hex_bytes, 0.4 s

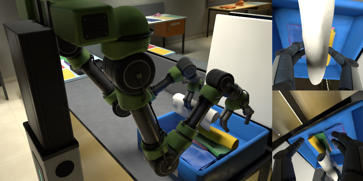R 381 558 840, 14 99 10, -97 15 -19, 73, tips 0 -46 146, 12 45 147, -12 45 147. L 275 617 1118, 0 100 0, 82 0 58, 50, tips 0 33 144, 12 -35 147, -12 -34 147. Base. Camera 1644, -2 42 91, 100 4 0

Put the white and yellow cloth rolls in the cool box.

80D8017FE8027FA8096B4800800800800800800800800800621807913800800800B88800800800800800800800800800800800800
